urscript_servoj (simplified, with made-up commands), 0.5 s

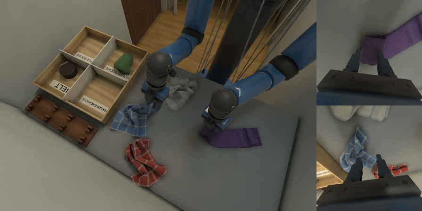R joints 9 -2 124 -1 -108 5, 442 -274 116, 24 -5 -97, 23 97 1, 39. L joints -38 11 97 -8 -110 12, 423 -14 56, 5 12 -99, 39 91 13, 45. Torso joints 656. Base. Camera 660 -139 731, -33 -17 -93, -36 93 -4
right: servoj([0.1499, -0.0372, 2.1659, -0.0159, -1.8842, 0.0807])
right: rq_move(150)
left: servoj([-0.6596, 0.1973, 1.6971, -0.1368, -1.9279, 0.2081])
left: rq_move(134)
set_torso([0.656])
set_base([0.000, 0.000, 0.0000])

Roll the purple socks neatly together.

right: servoj([0.1514, -0.0376, 2.1661, -0.0148, -1.8838, 0.0798])
left: servoj([-0.7001, 0.1969, 1.6081, -0.1931, -1.8600, 0.2362])
set_base([0.000, 0.000, -0.0004])
